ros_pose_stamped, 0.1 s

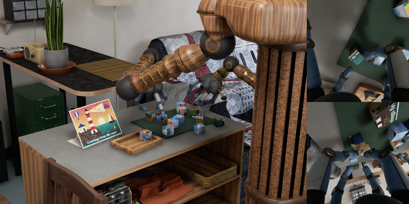R 690 -76 95, 52 38 -76, 36 71 60, 51, tips 0 -35 178, 35 0 179, 0 35 179, -35 0 179. L 731 172 65, 0 -1 -100, -5 -100 1, 46, tips 0 33 163, 146 0 158, 0 -33 163, -146 0 157. Base. Camera -1192 1175 857, 84 -44 -33, -47 -88 0
right_pose: {position: {x: 0.6898, y: -0.0757, z: 0.0947}, orientation: {x: 0.264, y: 0.901, z: 0.271, w: 0.212}}
right_gripper: {position: 0.0508}
right_thumb: {thumb_x: 0.0000, thumb_y: -0.0353, thumb_z: 0.1785}
right_index: {index_x: 0.0352, index_y: 0.0002, index_z: 0.1791}
right_middle: {middle_x: -0.0001, middle_y: 0.0351, middle_z: 0.1789}
right_ring: {ring_x: -0.0354, ring_y: 0.0002, ring_z: 0.1787}
left_pose: {position: {x: 0.7311, y: 0.1721, z: 0.0646}, orientation: {x: 1.000, y: -0.024, z: 0.001, w: 0.005}}
left_gripper: {position: 0.0462}
left_thumb: {thumb_x: 0.0000, thumb_y: 0.0331, thumb_z: 0.1633}
left_index: {index_x: 0.1458, index_y: 0.0000, index_z: 0.1576}
left_middle: {middle_x: 0.0003, middle_y: -0.0326, middle_z: 0.1628}
left_ring: {ring_x: -0.1463, ring_y: 0.0001, ring_z: 0.1571}
base: {forward: 0.0000, left: 0.0000, turn_left: 0.000}

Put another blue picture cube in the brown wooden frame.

right_pose: {position: {x: 0.6892, y: -0.0753, z: 0.0953}, orientation: {x: 0.264, y: 0.901, z: 0.270, w: 0.212}}
right_gripper: {position: 0.0505}
right_thumb: {thumb_x: 0.0000, thumb_y: -0.0354, thumb_z: 0.1784}
right_index: {index_x: 0.0350, index_y: 0.0003, index_z: 0.1791}
right_middle: {middle_x: -0.0001, middle_y: 0.0352, middle_z: 0.1788}
right_ring: {ring_x: -0.0355, ring_y: 0.0003, ring_z: 0.1787}
left_pose: {position: {x: 0.7335, y: 0.1728, z: 0.0648}, orientation: {x: 1.000, y: -0.010, z: 0.001, w: 0.000}}
left_gripper: {position: 0.0466}
left_thumb: {thumb_x: 0.0000, thumb_y: 0.0332, thumb_z: 0.1633}
left_index: {index_x: 0.1454, index_y: 0.0000, index_z: 0.1582}
left_middle: {middle_x: 0.0003, middle_y: -0.0325, middle_z: 0.1627}
base: {forward: 0.0000, left: 0.0000, turn_left: -0.001}
